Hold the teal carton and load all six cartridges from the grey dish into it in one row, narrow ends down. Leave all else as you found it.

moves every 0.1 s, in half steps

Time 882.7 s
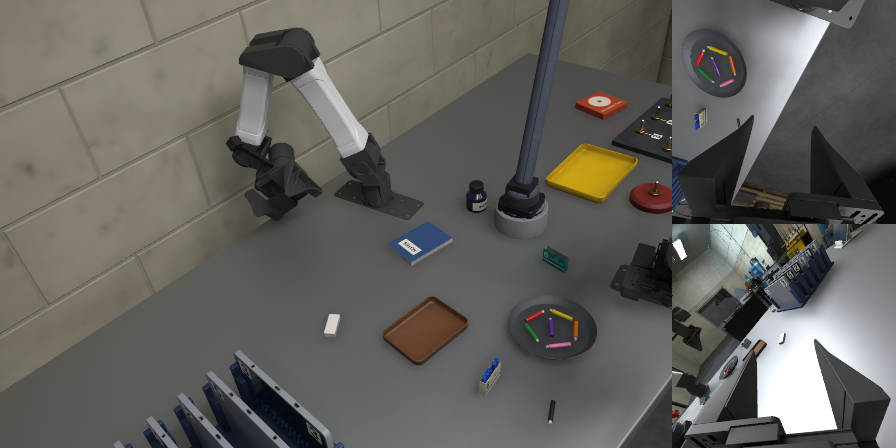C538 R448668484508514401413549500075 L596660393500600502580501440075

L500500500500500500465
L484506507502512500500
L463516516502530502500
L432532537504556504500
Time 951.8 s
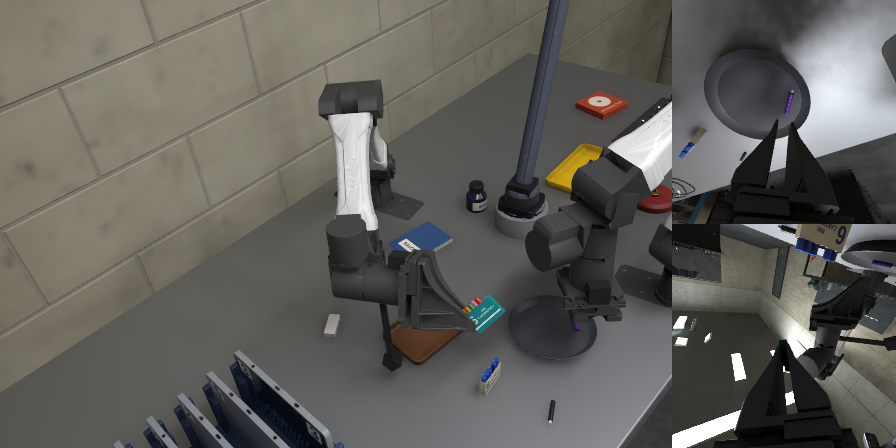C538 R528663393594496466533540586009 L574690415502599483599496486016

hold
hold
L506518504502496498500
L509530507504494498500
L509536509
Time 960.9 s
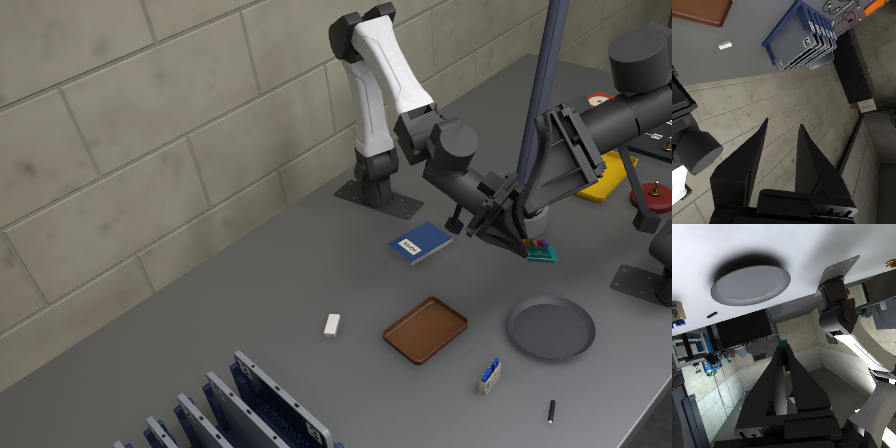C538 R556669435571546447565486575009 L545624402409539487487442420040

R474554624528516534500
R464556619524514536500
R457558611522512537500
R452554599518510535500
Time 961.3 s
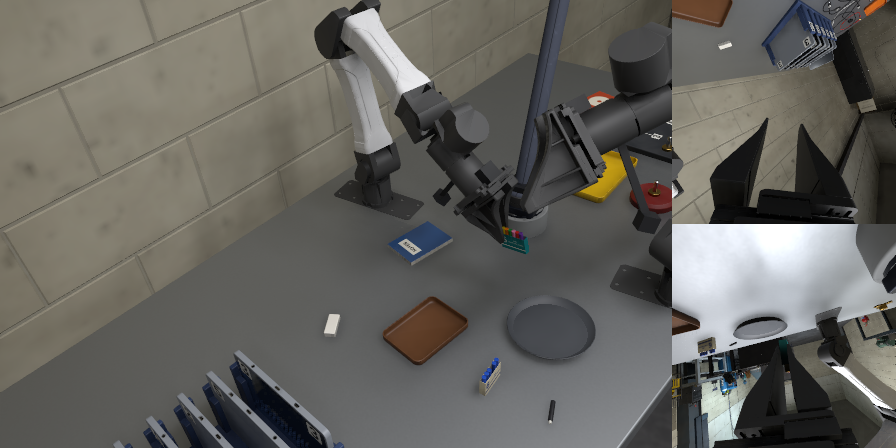C538 R551677454555566450573491568009 L545624402409539486487442420040

R452554587516510531500
R466560560512506525500
R482570531509504517500
R495570510
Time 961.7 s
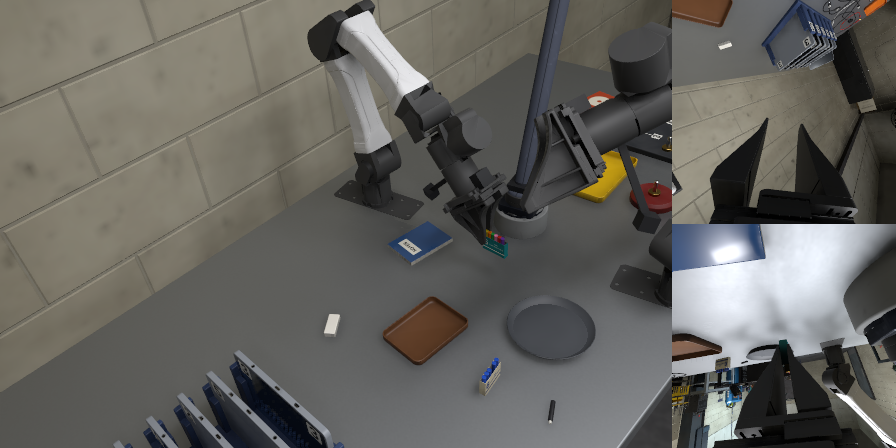C538 R546687462544576452576497565009 L545624402409539486487442420040

R500562500
R502550500
R502536500
R500526500
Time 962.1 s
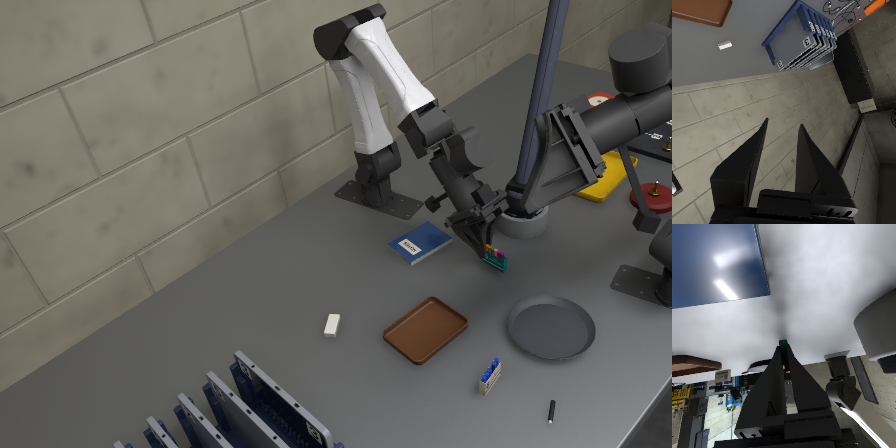C538 R546694462543577453576497565009 L545624402409539486487442420040

R500518500
hold
hold
hold
R498508502502502502507
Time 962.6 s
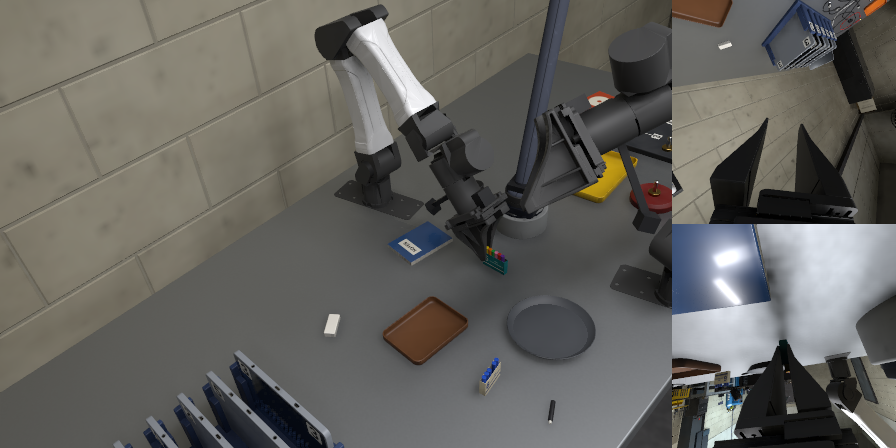C538 R547695461543577453576497565009 L545624402409539486487442420040

hold
hold
hold
R500504502500500502524
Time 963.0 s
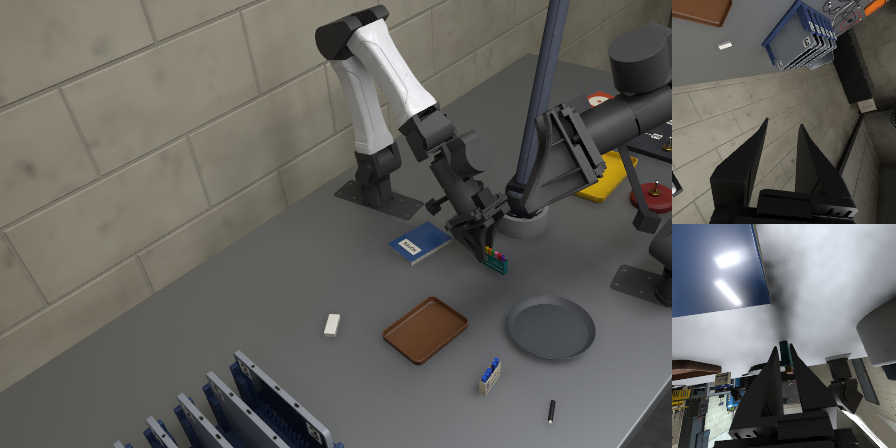C538 R546696462543577453576497565016 L545624402409539486487442420040

hold
hold
hold
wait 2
R492478507498500498500
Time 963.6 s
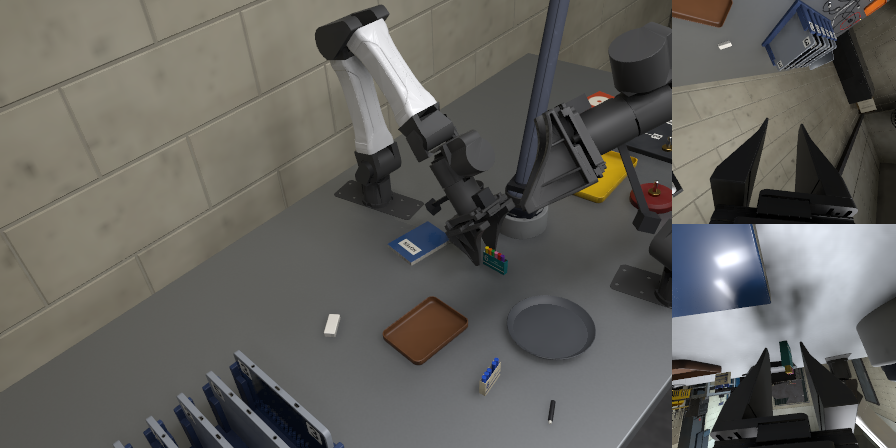C538 R546695462543577453576498565040 L545624402409539486487442420040

R485452513
R477424522496500496500
R476408526
R477402524
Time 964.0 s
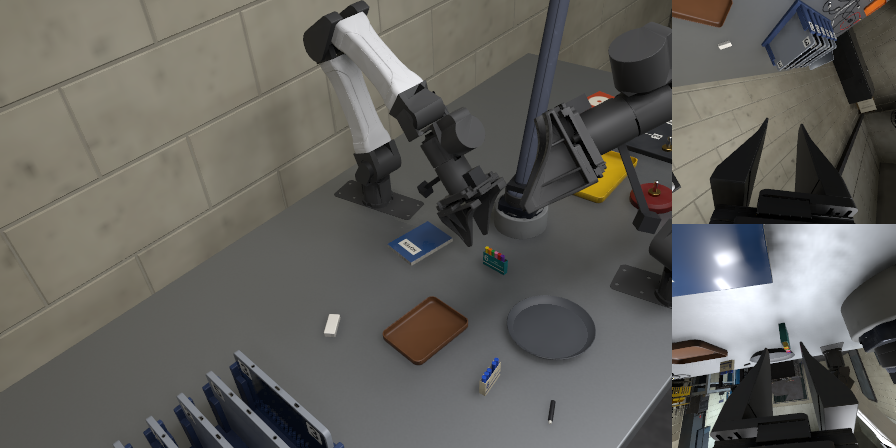C538 R543684466544576452576497565040 L545624402409539486487442420040

R481410519
R485428515
R489446511
R492464507
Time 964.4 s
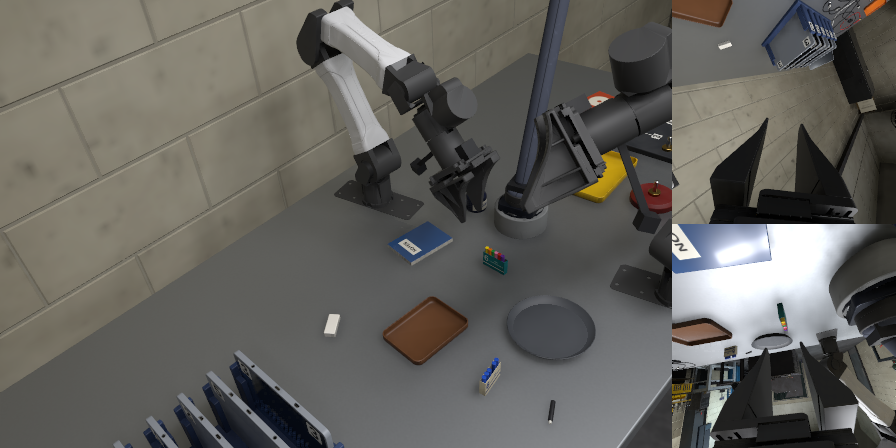C538 R540674468544576452576497565040 L545624402409539486487442420040

R496476502
hold
hold
hold
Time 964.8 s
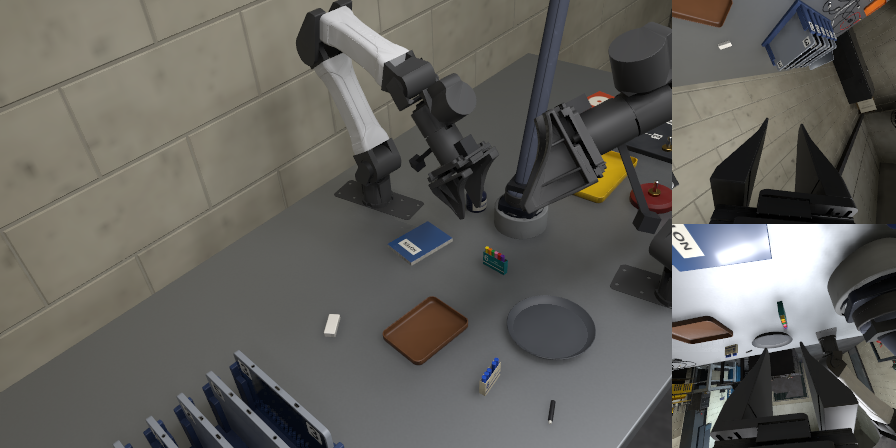C538 R540673469543576452576497565040 L545624402409539486487442420040

hold
hold
hold
hold
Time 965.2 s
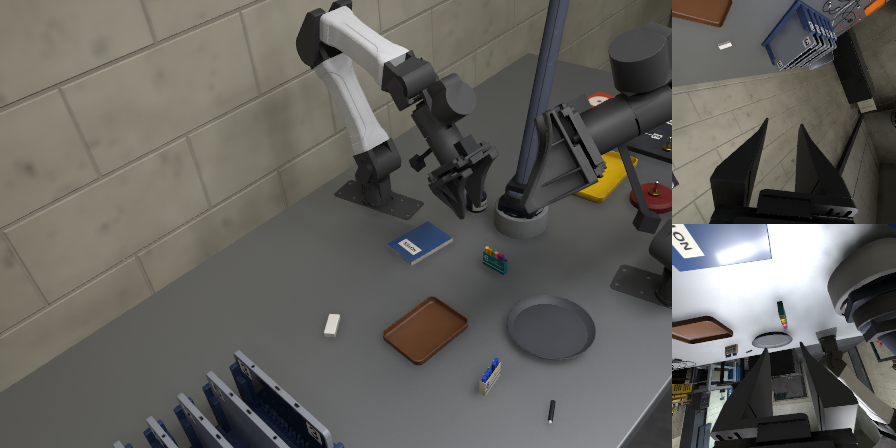C538 R540673469543576452576497565040 L545624402409539486487442420040

hold
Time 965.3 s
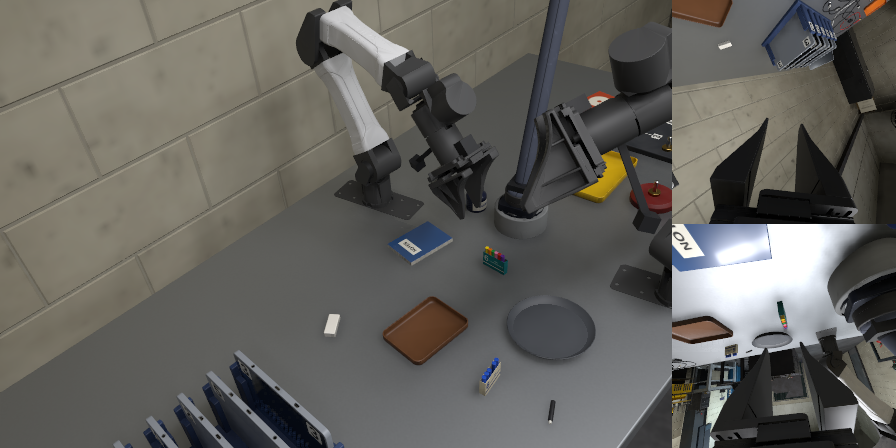C538 R540673469543576452576497565040 L545624402409539486487442420040

hold
hold
hold
hold
hold
hold
hold
hold
hold
hold
hold
hold
hold
hold
hold
hold
hold
hold
hold
hold
hold
hold
hold
hold
hold
hold
hold
hold
hold
hold
hold
hold
hold
hold
hold
hold
hold
hold
hold
hold
hold
hold
hold
hold
hold
hold
hold
hold
hold
hold
hold
hold
hold
L504496502
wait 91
done
